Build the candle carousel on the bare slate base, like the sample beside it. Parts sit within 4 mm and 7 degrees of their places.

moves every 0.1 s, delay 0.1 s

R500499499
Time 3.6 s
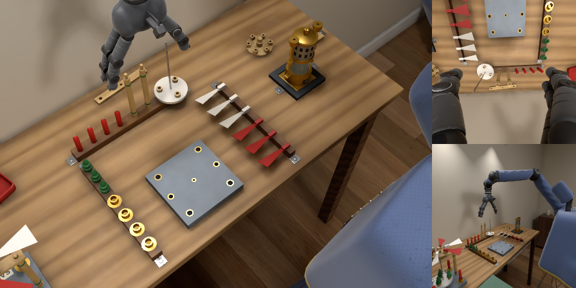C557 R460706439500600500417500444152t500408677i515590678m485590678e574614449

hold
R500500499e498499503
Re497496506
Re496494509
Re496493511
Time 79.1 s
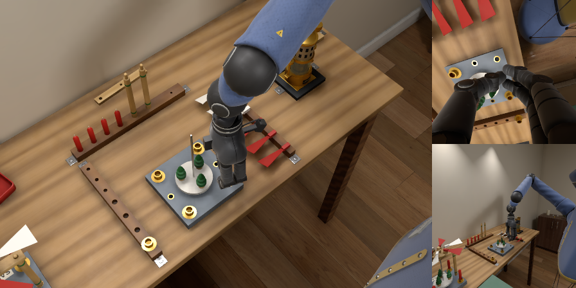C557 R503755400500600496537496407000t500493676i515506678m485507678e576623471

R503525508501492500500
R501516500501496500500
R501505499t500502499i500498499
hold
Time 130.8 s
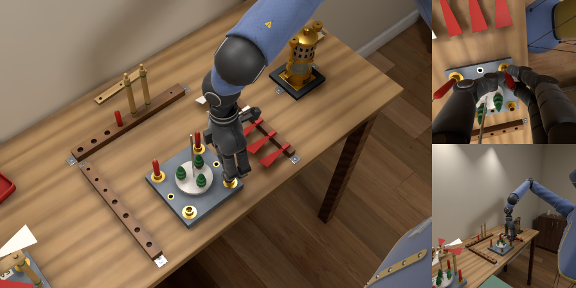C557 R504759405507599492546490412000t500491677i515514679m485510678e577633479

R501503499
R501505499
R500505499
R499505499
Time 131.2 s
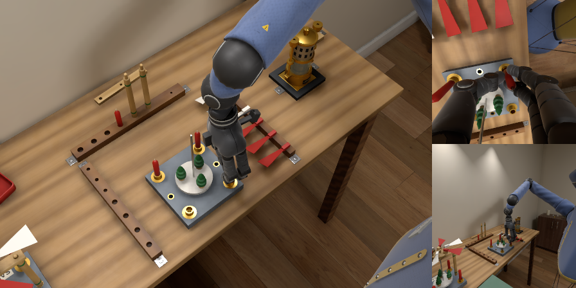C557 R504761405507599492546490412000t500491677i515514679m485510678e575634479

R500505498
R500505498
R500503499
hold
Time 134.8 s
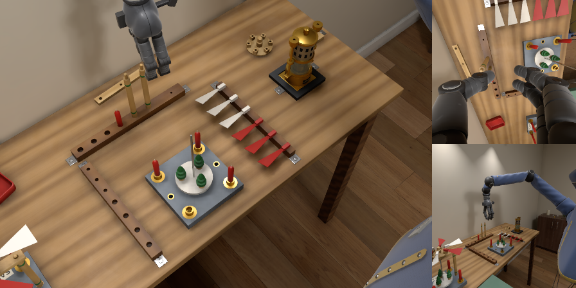C557 R457719450504600493546492411035t500471677i515528678m485528678e568616459

R461510508
R478520503
R493521501
R500510500
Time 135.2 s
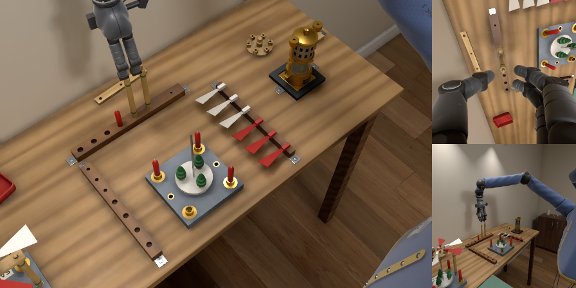C557 R443725453504600494546493411035t500471677i515528678m485528678e553623451

R501501498501500501500
R500499497
hold
hold
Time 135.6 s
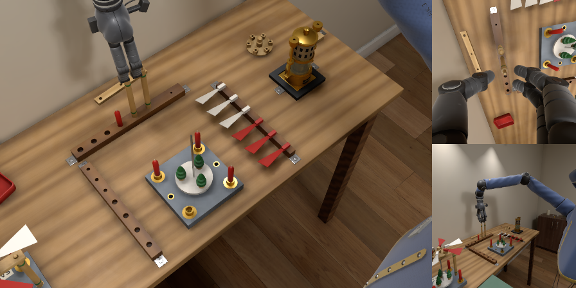C557 R443726453503600495546494411035t500471677i515528678m485528678e553624452

hold
hold
R501499498
hold
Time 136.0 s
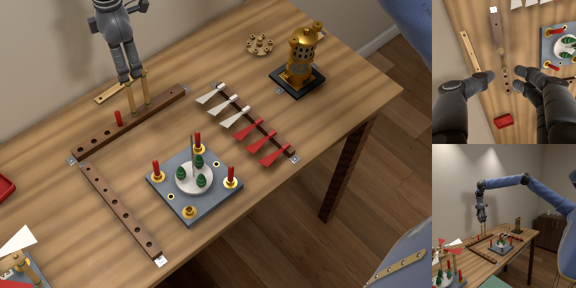C557 R443727453503600495546494411035t500471677i515528678m485528678e553624452

hold
R500508499t500505499i500496500m500496500
R499517499500499500500t500506499i500495500m500495500
R499521499t500506500m500495500
R500519499t500505500i500495500m500495500
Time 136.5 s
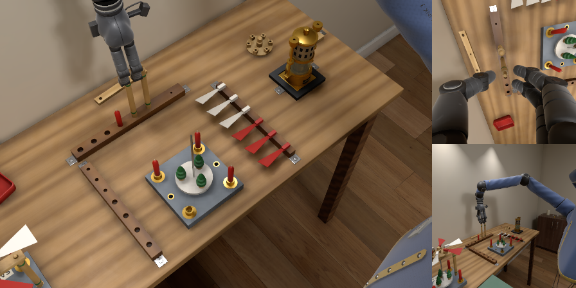C557 R443731453503600495546494412029t500474676i515525678m485525678e552626454

R501515499t500504500i500495500m500495500
R500510498t500505500i500495500m500495500
R500504498t500505500i500495500m500495500
Rt500505500i500495500m500495500
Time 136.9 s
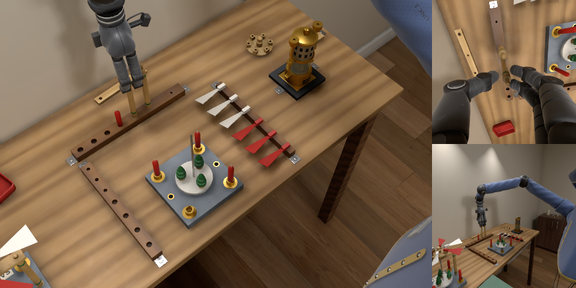C557 R443738453503600495547494412018t500480676i515520678m485520678e552630456

Rt500505500i500495500m500495500
Rt500505500i500495500m500495500
Rt500505500i500495500m500495500
Rt500505500i500495500m500495500
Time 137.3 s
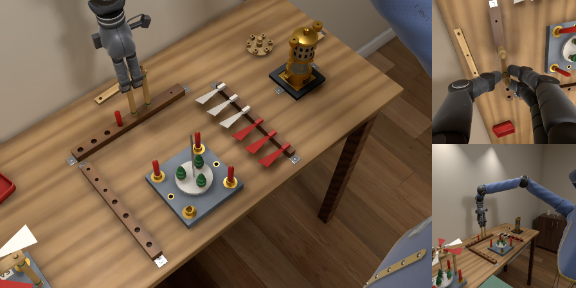C557 R443738453503600495547494412006t500486677i515514678m485514678e552630457

Rt500499500i500499500m500494500
Rt500502499i500498499m500498499
R500498499t500505498i500496498m500497498
R500492499t500505498i500497499
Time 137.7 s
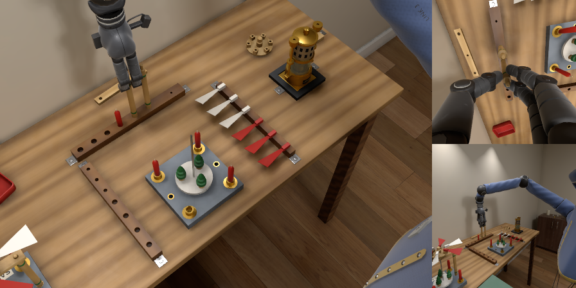C557 R443738453503600495547494412002t500486677i515512678m485510679e552630457

R501486498
R501480498e500492492
R501476497e500490489
R503467492e502486487
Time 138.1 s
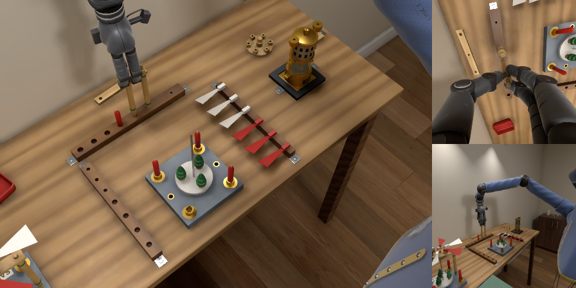C557 R443734453503600495547494412001t500488676i515512678m485511678e552628455

R506459485e505481486
R511454477e509477486
R514455471499500500500e512471481
R516456468499500499500e514467476
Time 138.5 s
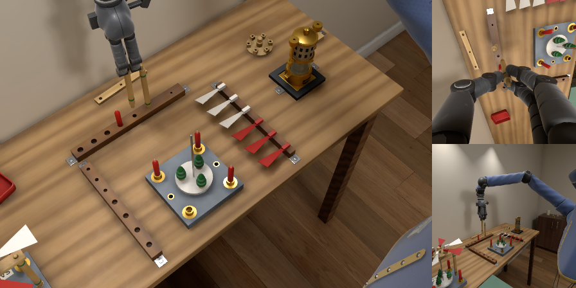C557 R445718448502600495547495412001t500488676i515512678m485511678e557618450

R517456467t500504499i500497499e514470478
R519458467m500497499e515476484
R523462467e521475484
R531472467499500499500e528474490
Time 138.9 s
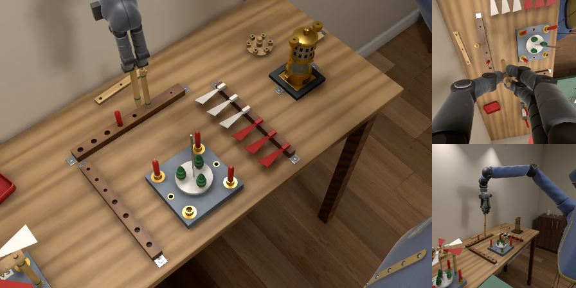C557 R453699435502600495547494412001t500488677i515512678m485511678e565604442

R538484467498500499500e531481503
R542503473
R542522481
R539535489
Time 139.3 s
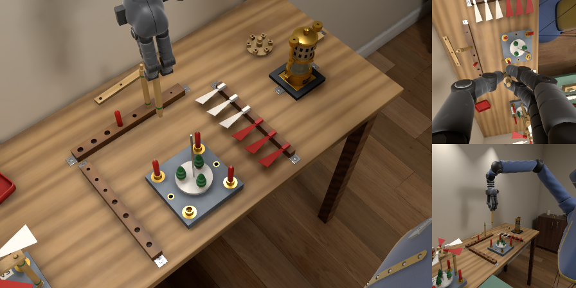C557 R468693422503600494547493412001t500488677i515512678m485511678e579596443

R536541493
R535543494499500499500e515520534
R535542494e512525536
R532542494499500499500
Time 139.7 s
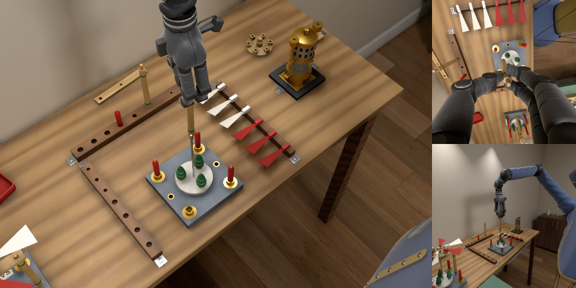C557 R484709419503600493547493412001t500488677i515512678m485511678e588603459

R528543496
R517538497
R508531498
R502518498
